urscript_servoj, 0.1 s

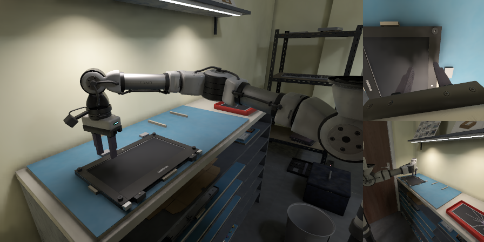R joints 20 98 -88 70 -83 95 -46, 842 167 61, 0 0 -100, 99 11 0, 46. Torso joints 577. Base. Camera 345 513 376, 49 -79 -36, -85 -52 -2
servoj([0.3474, 1.7130, -1.5314, 1.2216, -1.4487, 1.6544, -0.7973])
rq_move(148)
set_torso([0.577])
set_base([0.000, 0.000, 0.0000])

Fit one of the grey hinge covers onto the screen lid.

servoj([0.3133, 1.7021, -1.5283, 1.0880, -1.4716, 1.6687, -1.4381])
set_base([0.000, 0.000, -0.0003])
